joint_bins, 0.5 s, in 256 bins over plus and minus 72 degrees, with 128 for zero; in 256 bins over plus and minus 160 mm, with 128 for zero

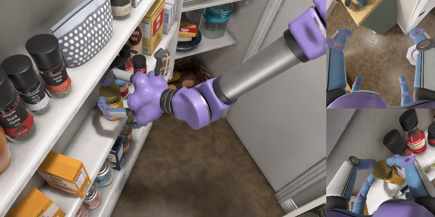R joints -45 136 110 -16 -43 -10, 714 -435 1046, 91 4 -41, -41 -2 -91, 148, tips 0 -30 179, 36 1 179, 0 138 162, -36 1 179. L joints 42 117 141 -99 106 -61, 351 372 1310, 41 15 -90, 33 -94 -1, 195, tips 0 110 179, 110 0 179, 0 -110 179, -110 0 179. Camera 396 -112 1590, 25 -53 -81, -85 -52 7

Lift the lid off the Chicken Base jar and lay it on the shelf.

130 127 129 129 129 126 192 128 128 128 128 128 128 128 128 128 128 128 128 128 128 128 127 129 128 255 128 128 128 128 128 128 128 128 128 128 128 128
